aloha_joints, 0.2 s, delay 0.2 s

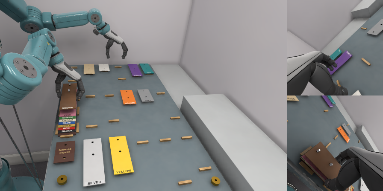R joints 47 -10 -87 84 16 -103 83, 331 94 62, -20 -18 -96, 98 -3 -19, 45, tips 15 17 124, 22 77 126, 4 77 126. L joints 29 35 -10 79 36 -63 2, 560 407 104, 0 0 -100, -100 0 0, 65, tips 15 -7 124, 22 -86 126, 4 -87 126. Torso joints 385. Base. Camera 413 -629 512, 26 81 -52, 97 -24 10
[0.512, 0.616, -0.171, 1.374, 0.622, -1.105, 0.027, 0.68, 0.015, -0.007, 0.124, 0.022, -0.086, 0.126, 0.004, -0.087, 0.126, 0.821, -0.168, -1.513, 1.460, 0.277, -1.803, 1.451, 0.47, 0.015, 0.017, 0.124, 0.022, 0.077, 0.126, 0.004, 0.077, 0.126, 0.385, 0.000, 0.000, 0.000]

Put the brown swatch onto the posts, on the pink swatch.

[0.514, 0.615, -0.172, 1.369, 0.623, -1.104, 0.025, 0.68, 0.015, -0.007, 0.124, 0.022, -0.086, 0.126, 0.004, -0.087, 0.126, 0.812, -0.186, -1.521, 1.403, 0.277, -1.786, 1.440, 0.44, 0.015, 0.017, 0.124, 0.021, 0.075, 0.126, 0.004, 0.077, 0.126, 0.385, 0.000, 0.000, 0.000]
